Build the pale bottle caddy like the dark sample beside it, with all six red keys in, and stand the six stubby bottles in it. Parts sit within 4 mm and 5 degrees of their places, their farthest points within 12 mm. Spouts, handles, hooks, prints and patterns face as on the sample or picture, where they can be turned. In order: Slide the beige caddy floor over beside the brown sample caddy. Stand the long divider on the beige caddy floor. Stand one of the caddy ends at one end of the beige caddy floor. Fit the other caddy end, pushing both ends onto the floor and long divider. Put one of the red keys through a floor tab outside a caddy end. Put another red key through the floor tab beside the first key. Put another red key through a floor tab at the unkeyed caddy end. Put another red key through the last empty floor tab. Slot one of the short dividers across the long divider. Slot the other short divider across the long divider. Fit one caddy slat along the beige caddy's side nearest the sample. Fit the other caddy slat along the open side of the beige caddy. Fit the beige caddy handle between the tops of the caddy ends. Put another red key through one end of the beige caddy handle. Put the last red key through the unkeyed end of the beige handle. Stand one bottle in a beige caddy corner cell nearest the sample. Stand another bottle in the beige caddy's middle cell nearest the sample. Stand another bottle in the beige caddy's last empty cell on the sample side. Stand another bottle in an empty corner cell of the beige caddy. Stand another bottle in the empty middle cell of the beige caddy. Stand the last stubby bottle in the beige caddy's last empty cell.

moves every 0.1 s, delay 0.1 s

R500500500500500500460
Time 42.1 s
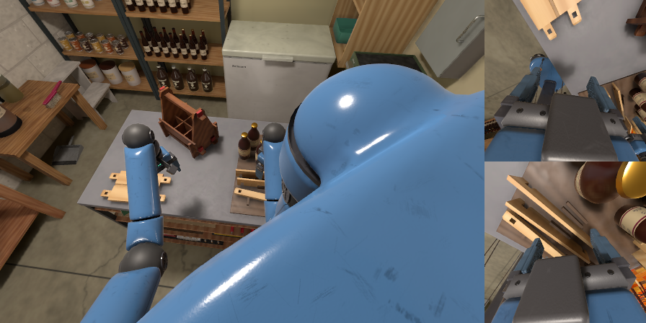C557 R525687361500600500569500572094e527653285 L428665339500600500569500572094e442631264

R492501498500498501460 L495500494503500501500
R479502495501494502460 L488499486508500502500
R465502491501491502500 L480497476512500502500
R455503487501489503470 L473495466516501503500
R450503484501488504500 L471492460518501503500
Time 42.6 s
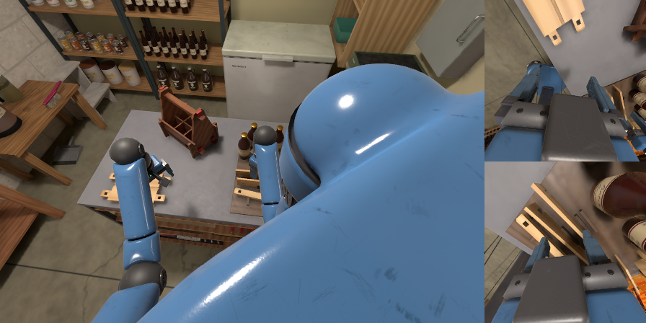C557 R513688358498600501561501579060e527653282 L421664331497599514569492572094e441637254

R448502482500487504500 L472488457517501503500
R449501481500487504500 L474485457516501504500
R450501481500487505500 L476483458515500504500
R450501480500487505500 L477482458515500503500
R451501479500487505500 L477481457514501503500
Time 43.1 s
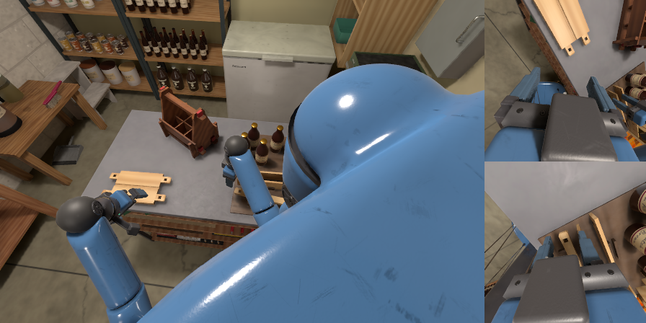C557 R486689348491600500540504592051e528653281 L407656308491589545571474565094e442650226

R450501478500487505500 L476480457514501503500
R450501477500487505500 L475480458515500502500
R451502476500487505500 L476479458515500502500
R452503475500487505500 L476478458514501503500
R452503476500487505500 L477478458514501503500
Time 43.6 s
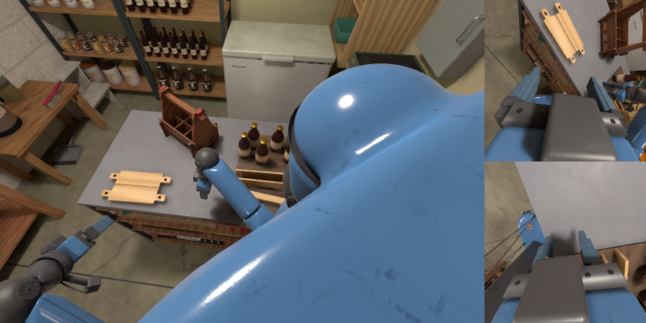C557 R459691335483599497516505599051e526653284 L394645284488572568574460554094e449653207

R452503476500487505500 L480477457515500502500
R452504475501486505500 L482476456515499502500
R452505474501486505500 L484476455515499503500
R452506474500487505500 L488476454515499503500
R452507475500487505500 L492475453515498503500
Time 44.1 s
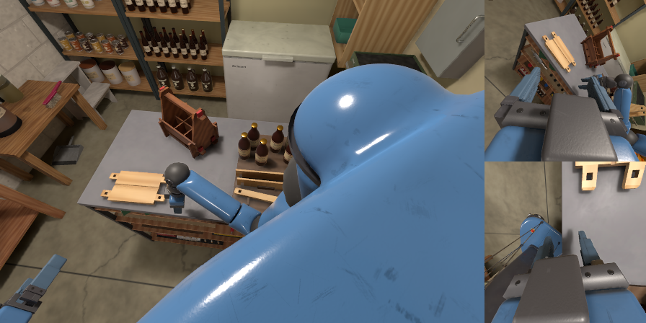C557 R432693321476597493490504599051e517653288 L384631259485549586576451542094e455653204

R452510476501486505500 L496473453514498504500
R453512476501486505500 L501471454514497504500
R456513477500487505500 L505471456514496504500
R460514479500488504500 L508473460513496503500
R467513483500490504500 L509477468510497503500
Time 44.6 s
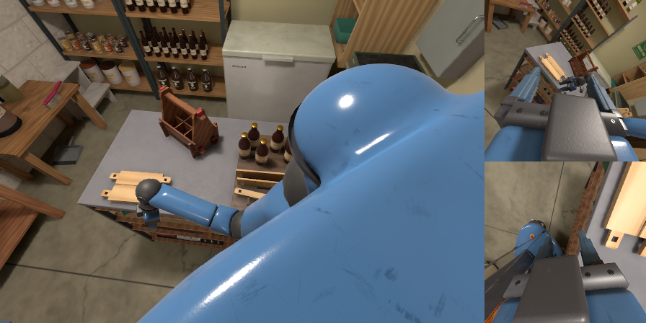C557 R408700308471595487465502594051e502650291 L385616233476522594578447533094e454653205

R476511488500492503500 L508483477507498502500
R486507494500495502500 L505490486504499501500
L502496495
R500500500
hold
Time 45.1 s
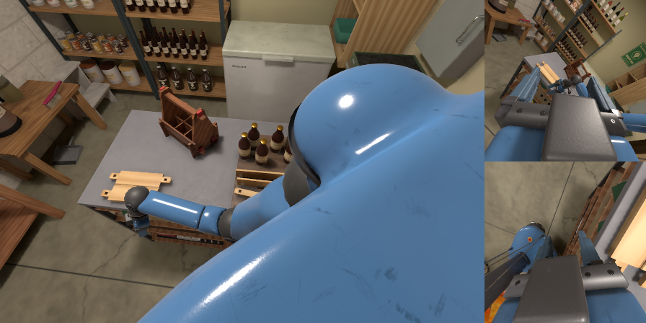C557 R399704303470594484455500589051e494647291 L388609224472513595579447530094e453653205

hold
R500497500 L500497500
R500491500e500492500 L500491500e500492500
R500486500e500485500 L500487500e502485501
R500487500e500485500 L500488499e502485502
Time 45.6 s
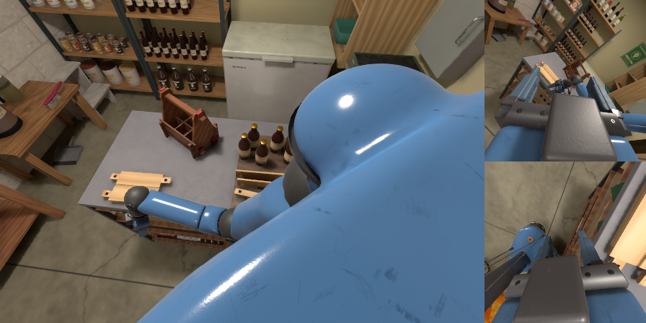C557 R399703303469594484455500590051e494648291 L388609225473513595579447530094e452655204

R501493500e500492500 L500493500e501492501
hold
R500500500
hold
hold
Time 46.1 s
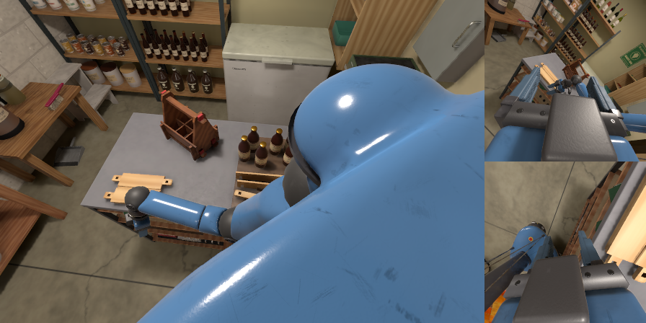C557 R399704303469594484455500590051e494647291 L387609225473513595579447530094e453653205

hold
B500503494
B500508483
L500500499 B500515469
B501521456
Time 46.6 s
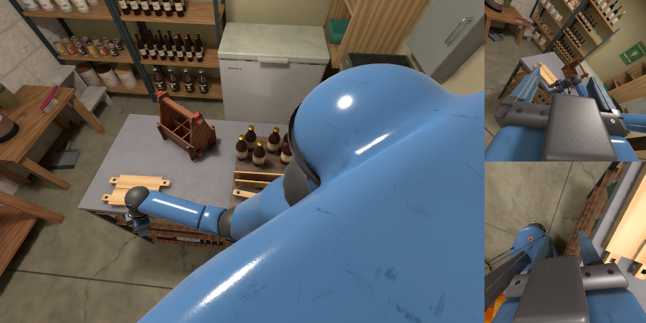C557 R398704303469594484455500590051e493647291 L387609224473513595579447530094e453653204

B502526445
B502530437
B502532431
B502533428
B502533429
